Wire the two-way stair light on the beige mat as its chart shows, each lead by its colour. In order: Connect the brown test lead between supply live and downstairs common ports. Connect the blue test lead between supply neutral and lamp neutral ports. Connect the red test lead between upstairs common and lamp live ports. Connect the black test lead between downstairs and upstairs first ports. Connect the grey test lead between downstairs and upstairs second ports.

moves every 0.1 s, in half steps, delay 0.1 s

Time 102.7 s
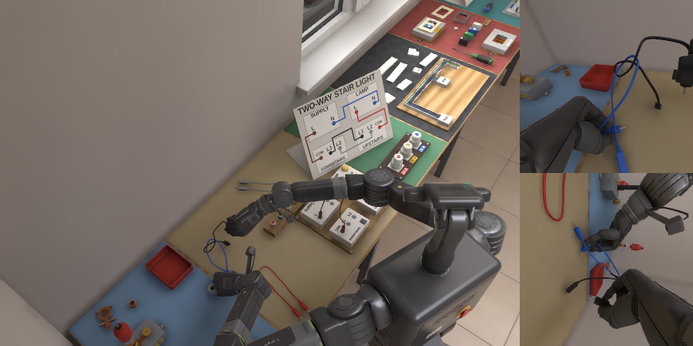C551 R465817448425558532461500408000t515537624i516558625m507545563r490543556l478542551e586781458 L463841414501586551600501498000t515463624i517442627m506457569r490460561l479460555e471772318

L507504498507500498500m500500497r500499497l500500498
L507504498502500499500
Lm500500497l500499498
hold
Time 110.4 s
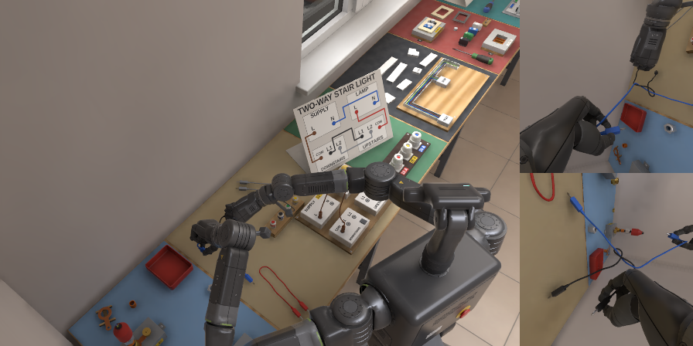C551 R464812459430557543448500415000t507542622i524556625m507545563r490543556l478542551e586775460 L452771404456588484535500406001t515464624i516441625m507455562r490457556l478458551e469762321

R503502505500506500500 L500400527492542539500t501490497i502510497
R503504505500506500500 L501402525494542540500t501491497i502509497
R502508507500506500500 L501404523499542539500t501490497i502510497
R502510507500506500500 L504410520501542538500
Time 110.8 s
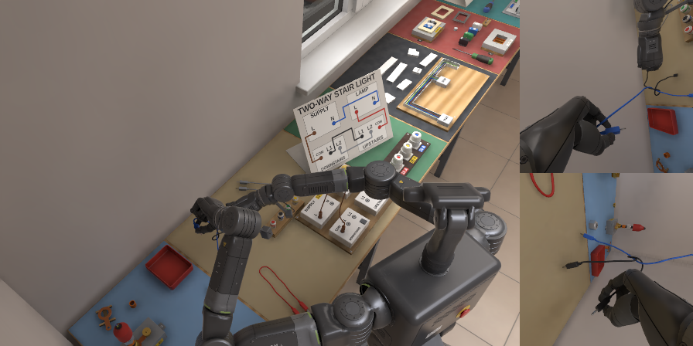C551 R464814460432558545444500417000t507542622i524556625m507545563r490543556l478542551e586774461 L451751410431573496506500400000t515463624i516441625m507455562r490457556l478458551e467761330

R502512507499506502500 L507412519505540539500t501488496i502513496
R505512506499506502500 L508414517508540538500t501486495i502515494e502488486
R505514506 L506422514507538533500t501484494i502517493
R503508503 L504448507506524523500t502482493i503519492
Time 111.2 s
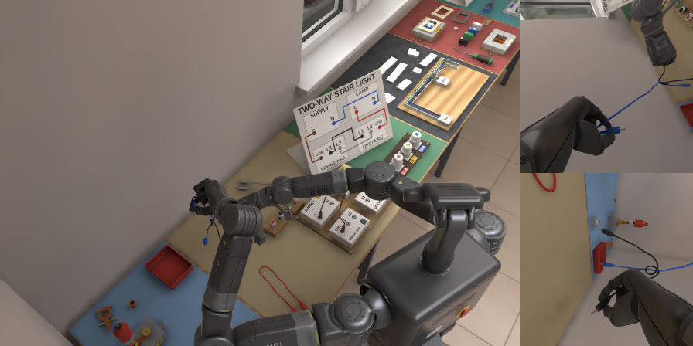C551 R464816462434557548441499419000t507542622i524556625m507545563r490543556l478542551e586775460 L451734415417553518479500402000t516463624i517441626m507455562r490457556l478458551e466758331

Lt502479492i504520492
R502498499 L504494501501502502500t502483493i503517493
Lt501489497i498511496
Lt502492498i495508497
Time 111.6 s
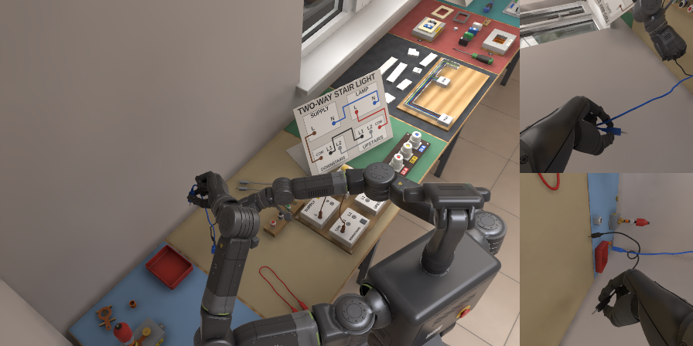C551 R464818462434557548441499419000t507542622i524556625m507545563r490543556l478542551e586776460 L451727416415544528469500405000t514462623i523442626m507455562r490457556l478458551e467757330

hold
hold
hold
L502498499
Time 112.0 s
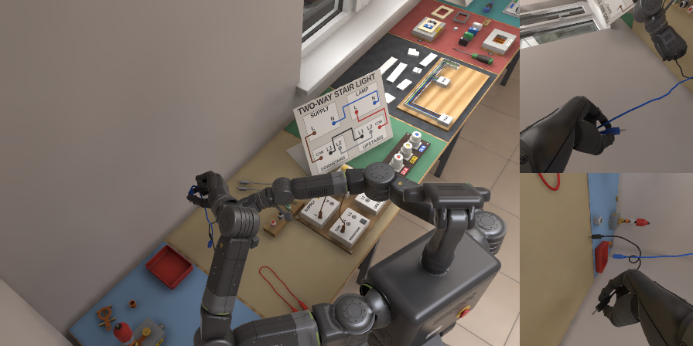C551 R465818462434557548441499419000t507542622i524556625m507545563r490543556l478542551e586776460 L451727416415544528468500405000t514463624i516441625m507455562r490457556l478458551e467757330

hold
hold
hold
hold
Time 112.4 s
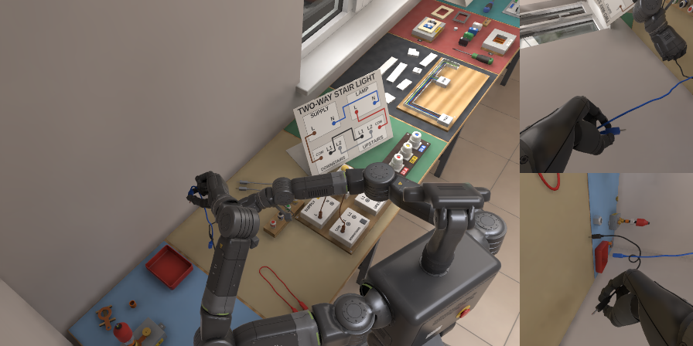C551 R465818462434557548441499419000t507542622i524556625m507545563r490543556l478542551e586776460 L451727416415544528468500405000t514463624i516441625m507455562r490457556l478458551e467758330

R504504501500502500500 L505468506505514512500
R503514505 L505438512510528524500
R503520505502502501500 L504420514513532527500
R503522505500502500500 L506420516510528522500t502488496i501512496
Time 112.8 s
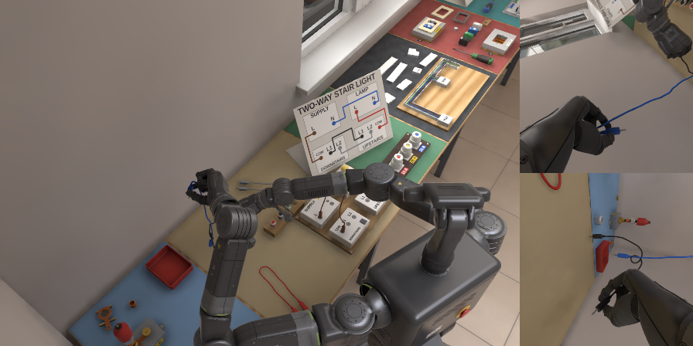C551 R465819463434557549440500420000t507542622i524556625m507545563r490543556l478542551e586776460 L451722418415537537460500408000t514463624i516441625m507455562r490457556l478458551e467757330

R505522506 L506418521506518514500t502491497i501510497
R505524506 L508416523
R505524506 L509416526
R505522506 L508420523t501491497
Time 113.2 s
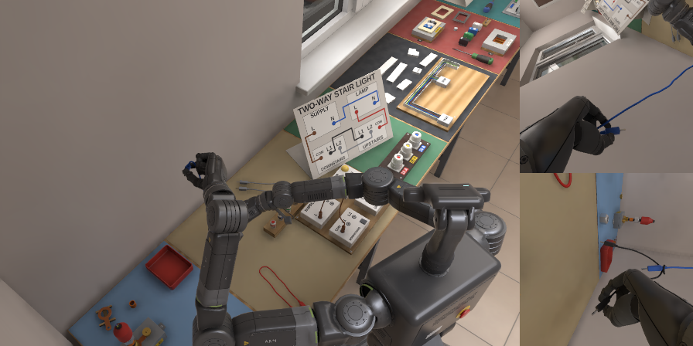C551 R465824464435558549439500420000t507542622i524556625m507545563r490543556l478542551e586780459 L451706422417526550448500414000t514463624i516441626m507455562r490457556l478458551e466754339

R504514501 L508420523502498501500
L510422522t501489496i502512496
R502498499 L512424522t502489497i502511496
L513430520t501490497i501510497
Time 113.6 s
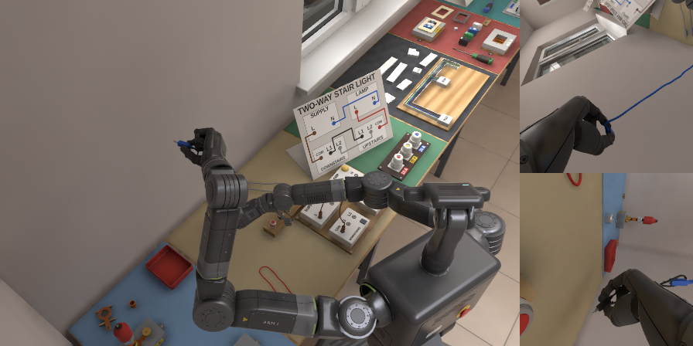C551 R465827465435558549439500420000t506543622i524555625m507545563r490543556l478542551e586783457 L452691427417526549449500414000t514463624i516441626m507455562r490457556l478458551e467743352

L511452514
hold
hold
hold
